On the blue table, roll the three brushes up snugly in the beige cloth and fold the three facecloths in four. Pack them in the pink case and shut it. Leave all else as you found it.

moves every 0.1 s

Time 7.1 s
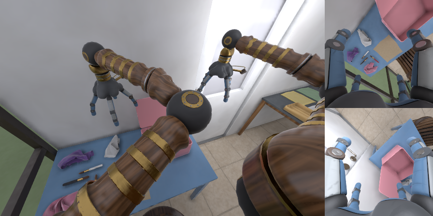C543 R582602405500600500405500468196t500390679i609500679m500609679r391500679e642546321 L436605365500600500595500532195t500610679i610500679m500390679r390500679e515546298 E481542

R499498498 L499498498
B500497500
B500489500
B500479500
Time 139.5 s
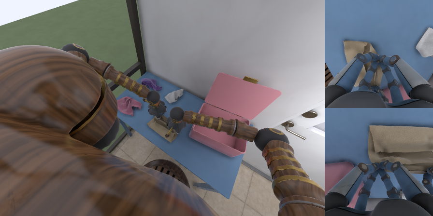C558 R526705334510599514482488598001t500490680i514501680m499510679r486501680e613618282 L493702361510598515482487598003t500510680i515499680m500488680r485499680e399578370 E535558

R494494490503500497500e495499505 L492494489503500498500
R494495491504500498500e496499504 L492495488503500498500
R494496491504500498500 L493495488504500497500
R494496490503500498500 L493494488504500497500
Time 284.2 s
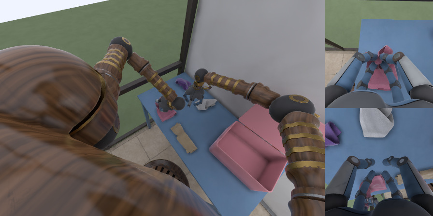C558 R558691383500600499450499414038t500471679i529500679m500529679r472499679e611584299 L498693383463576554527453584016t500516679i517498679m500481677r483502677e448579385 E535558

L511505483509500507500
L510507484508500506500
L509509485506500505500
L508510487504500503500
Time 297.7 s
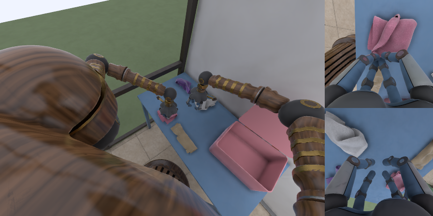C558 R564691377500600500403500475038t500471679i529500679m500529679r472499679e618584295 L511703357500600500502500600014t500523679i511501681m500490684r494504682e416593374 E535558

Lt500495500
Lt500495500
Lt500494500
Lt500499500i508499498m501493497r490497499
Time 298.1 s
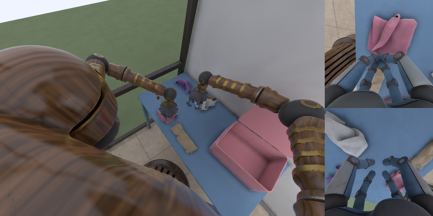C558 R564691377500600500403500475038t500471679i529500679m500529679r472499679e618584295 L511703357500600500502500600010t500517680i510501681m499488682r492503680e416593374 E535558

L501498498500501500500t500506499i518499501m501488497r486498498
L502497497500502500500t500510499i520499501m501481501r480498502
L503497497500503500500t500513500i516499500m500484500r482499501
L503498497500503500500
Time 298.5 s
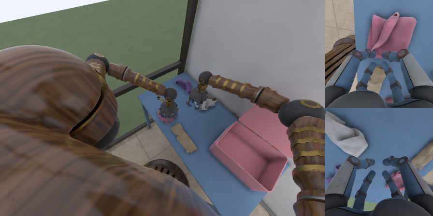C558 R564691377500600500403500475038t500471679i529500679m500529679r472499679e619584295 L512703357500600500505500600036t500527679i528500680m500472680r474500680e417593374 E535558

L502498498500502500500
L502497497500502500500
L502497497500502500500
L502498497500502500500
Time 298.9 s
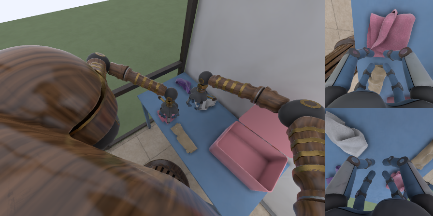C558 R564691377500600500403500475038t500471679i529500679m500529679r472499679e618584295 L512703356500600500508500600044t500531679i531500679m500468679r468500679e418592375 E535558

L502498497500503500500
L502498498
hold
hold
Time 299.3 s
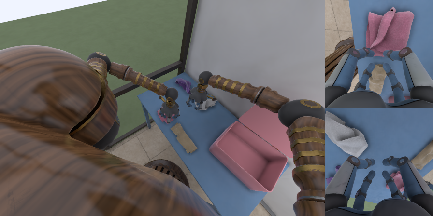C558 R564691377500600500403500475038t500471679i529500679m500529679r472499679e618584295 L513703356500600500511500599044t500531679i532500679m500468679r468500679e419592375 E535558

L500498498
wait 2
R496498495500502500500t500499500i501500500m500501500r499501500 L496492507
R492498492500503500500 L491485516
R490498492500504500500 L489482520
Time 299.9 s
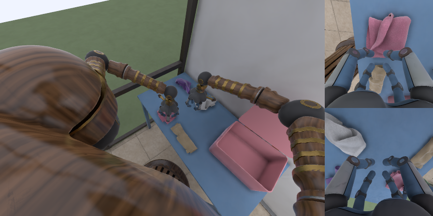C558 R562691376500600500403500477040t500470679i529500679m500529679r471500679e618584295 L511700359500600500511500599044t500531679i532500679m500468679r468500679e416589375 E535558

R490498492500504500500r499500500 L489483519
R490498491500503500500 L489484519
R491498492500503500500 L490483519
R491499492500504500500 L490483519
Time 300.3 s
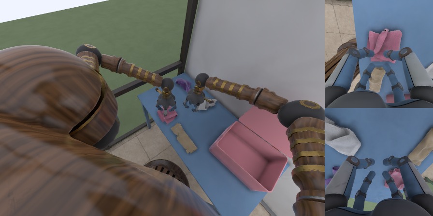C558 R558691373500600500402500482040t500470679i530500679m500529679r470500679e619585295 L506693369500600500511500599044t500531679i532500679m500468679r468500679e411581375 E535558

R489499492500504500500 L490484518
R486499492500504500500e494502503 L490485520
R483499492500504500500e492503504 L491486522
R480500492500505500500e490505505 L492488522
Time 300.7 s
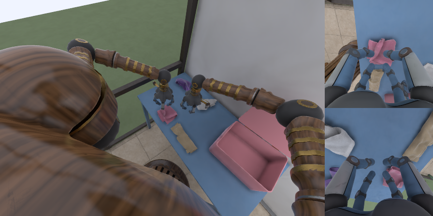C558 R552691370500600500401500489040t500470679i530500679m500529679r470500679e617585296 L502687378500600500511500599044t500531679i532500679m500468679r468500679e406575374 E535558

R478501492500505501500e489507505 L492488522
R478501492500505500500e488505506 L492488523
R478500492500505500500 L492488523
R478500491500505500500 L492489523
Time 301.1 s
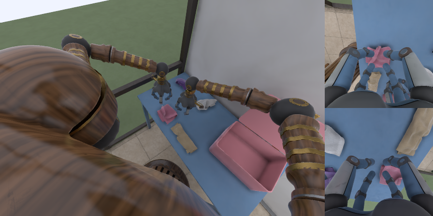C558 R542692367500600500400500497040t500470679i530500679m500529679r470500679e613586298 L499682389500600500511500599044t500531679i532500679m500468679r468500679e404570373 E535558

R478501492500505500500 L493489522
R478501492500504500500 L493489522
R478501492500504500500 L493489521
R477503492501505500500e485506506 L496491518501501500500e503496502
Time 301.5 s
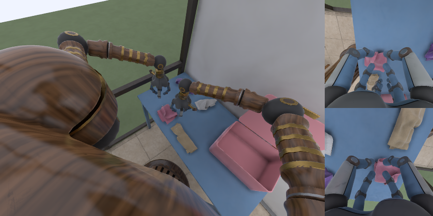C558 R532693364500600500400500504040t500470679i530500679m500529679r470500679e608589300 L495678399500600499511501599044t500531679i532500679m500468679r468500679e402567373 E535558

R475505492501505501500e483507507 L498494516501502500500e505498503
R474505492500504501500 L499496514500502500500e506502503
R475505492500504500500 L499496514500502500500e506503503
R474505492500504500500 L500495515501503500500e506503503
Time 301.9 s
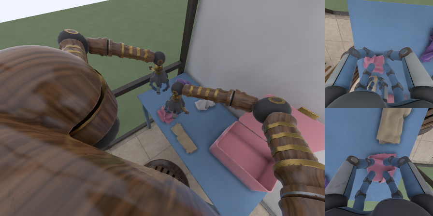C558 R521696361500600500401500511040t500470679i530500679m500529679r470500679e601591303 L495677406500600499514501599044t500531679i532500679m500468679r468500679e404566373 E535558

R475505492500504500500 L500495514e506503503
R475504493500504500500 L499495514500502500500e506503503
R477504493500504500500 L499495513500502500500e506503503
R486502495 L499496508e504502502
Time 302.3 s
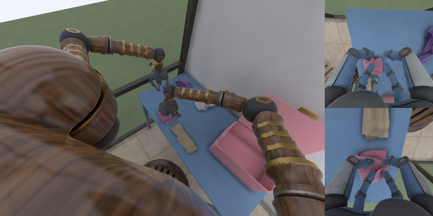C559 R510699359500600499401500517040t500470679i530500679m500529679r470500679e593594305 L494676413500600499517501598044t500531679i532500679m500468679r468500679e406565374 E535558

R495500497501501501500
L501498498
hold
hold
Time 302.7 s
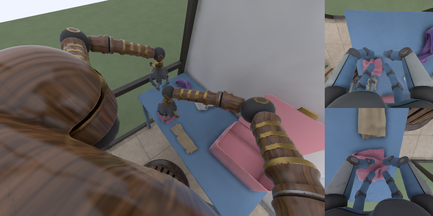C558 R509700358500600500402500518040t500470679i530500679m500529679r470500679e593594305 L494676414500600500518500598044t500531679i532500679m500468679r468500679e406565375 E535558

hold
R499499499500507500500
R498500500500515500500
R498501500500518500500
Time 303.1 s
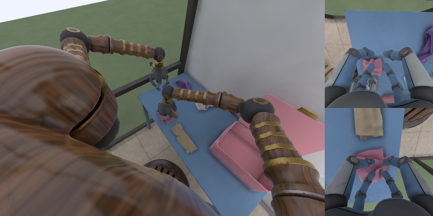C559 R508700359500600500404500529040t500470679i530500679m500529679r470500679e592596305 L494676414500600500518500598044t500531679i532500679m500468679r468500679e406565374 E535558

R498501500500518500500
R498502500500518500500
R498502500500518500500e493506500
R498501500500518500500
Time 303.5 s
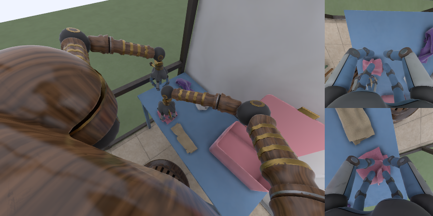C558 R507702359500600500416500554040t500470679i530500679m500529679r470500679e591598304 L494676414500600500518500598044t500531679i532500679m500468679r468500679e406565374 E535558

R498500500501517500500
R497501499501517500500
R498502499500517500500
R498503499500515500500
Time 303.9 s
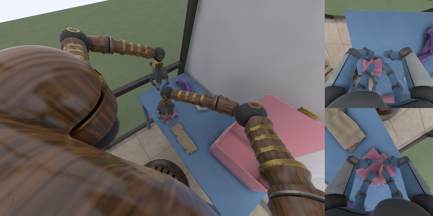C558 R506703360500600500434500575040t500470679i530500679m500529679r470500679e590602304 L494676414500600500517500598044t500531679i532500679m500468679r468500679e406565374 E535558

R499505500500513500500e493506500
R499508499500509500500
R500510499500506500500
R501511498501505500500
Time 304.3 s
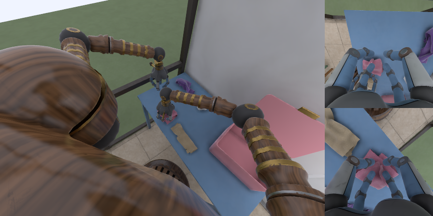C559 R506707360500600499446500584040t500470679i530500679m500529679r470500679e588604303 L495676414500600500517500598044t500531679i532500679m500468679r468500679e406565374 E535558

R501509499501504500500
R500505498
hold
hold
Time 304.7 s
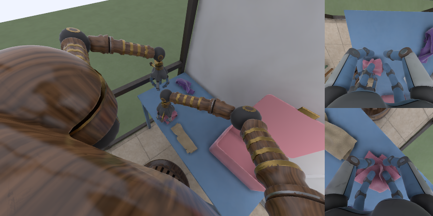C558 R506710360500600500449500586040t500470679i530500679m500529679r470500679e587606302 L494676414500600500518500598044t500531679i532500679m500468679r468500679e406565374 E535558

hold
Rt500506500i495500500m500495500r506500500
hold
Rt500506500i495500500m500495500r506500500
Rt500506500i494500500m500495500r506500500
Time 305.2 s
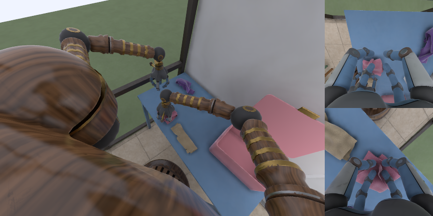C558 R506710360500600500449500586030t500476679i525500679m500525679r475500679e587606302 L494676414500600500517500598044t500531679i532500679m500468679r468500679e406565374 E535558

Rt500506500i495500500m500495500r506500500
Rt500506500i494500500m500494500r506500500
Rt500506500i494500500m500494500r506500500
Rt500506499i494500499m500494499r507500499
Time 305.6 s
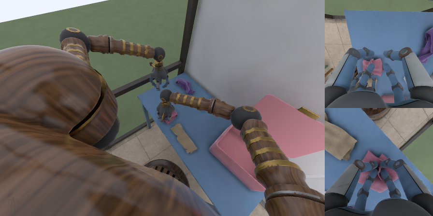C558 R506710360500600500449500586016t500484679i519500679m500519679r482500680e587606302 L494676414500600500517500598044t500531679i532500679m500468679r468500679e406565374 E535558

Rt500506499i494500499m500494499r507500499
Rt500506499i494500499m500494499r507500499
Rt500506500m500494500r506500500
Rt500507499i498499499m499493499r507500499
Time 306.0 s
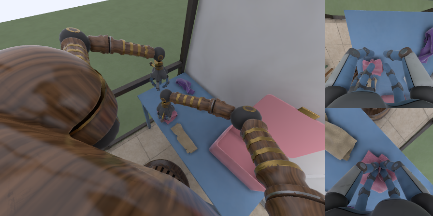C558 R506710360500600500449500586009t500487680i516502680m501516680r487500681e587606302 L494676414500600500517500598044t500531679i532500679m500468679r468500679e406565374 E535558

Rt500503498m499492498r510500500
Rt500504498i496498498m499495497r511501499
Rt500507496i490498495m499490494r510501493
Rt500511495i485499493m499485492r515501489
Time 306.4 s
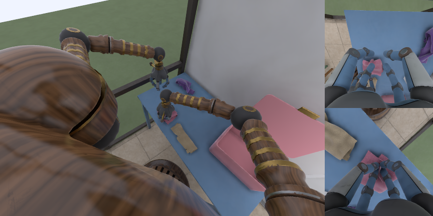C558 R506710360500600500449500586008t500488681i517501681m502515681r489499684e587606302 L494676414500600500517500598044t500531679i532500679m500468679r468500679e406565374 E535558

Rt500512494i483499492m498483491r516501488
Rt500512494r517501489
hold
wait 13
R502491501500498500500
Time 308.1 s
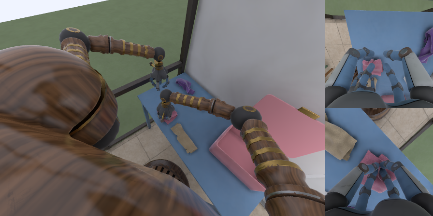C558 R506710360500600500449500586004t500489681i516501681m500513680r488498682e587606302 L494676414500600500517500598044t500531679i532500679m500468679r468500679e406565374 E535558

R503484503500496500500
R503482503500495500500
R502482503500495500500
R502481504500495500500e499489505
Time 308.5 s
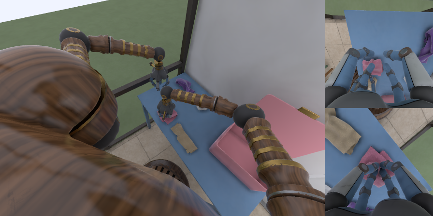C558 R507705361500600500444500583004t500489681i516502681m500513680r488498682e589603303 L494676414500600500517500598044t500531679i532500679m500468679r468500679e406565374 E535558

R502482503500495500500
R502482503500495500500
R503483503500495500500
R502489501
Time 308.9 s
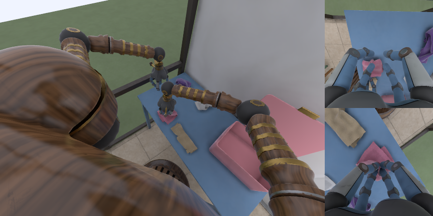C559 R508696364500600500437500577004t500489681i516502681m500513680r488498682e591598305 L494676414500600500517500598044t500531679i532500679m500468679r468500679e406565374 E535558

hold
hold
hold
hold
R504487501500495500500
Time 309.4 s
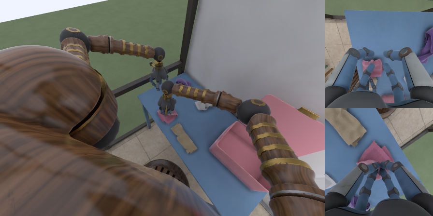C559 R508696364500600500436500577004t500489681i516502681m500513680r488498682e591597305 L494676414500600500517500598044t500531679i532500679m500468679r468500679e406565374 E535558

R508476505500490500500
R510471507500488500500i484498491e505483504
R510473506500488500500e505483504
R510472506500488500500
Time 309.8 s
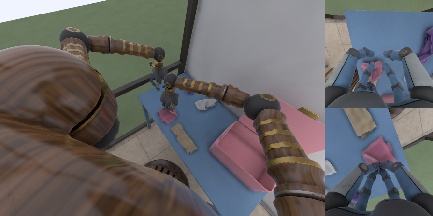C559 R512684367500600500423500563004t500489681i515502681m500513680r488498682e594590306 L494676414500600500517500598044t500531679i532500679m500468679r468500679e406565374 E535558

R509472506500488500500
R509473506500488500500
R509473506500488500500
R509472506500488500500e502484503
